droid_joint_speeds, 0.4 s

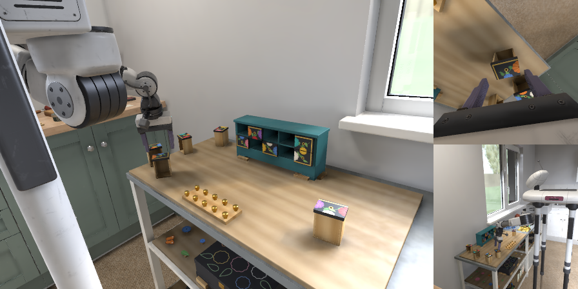R joints -110 108 102 141 -81 -68 93, 491 235 128, 11 15 -98, -81 59 -1, 76. Torso joints 650. Base. Camera 99 -490 427, 63 69 -36, 71 -70 -8

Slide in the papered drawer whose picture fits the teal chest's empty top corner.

[-0.02, -0.01, 0.00, -0.01, -0.02, 0.00, 0.01, 0.31, 0.000, 0.000, 0.000, 0.000]
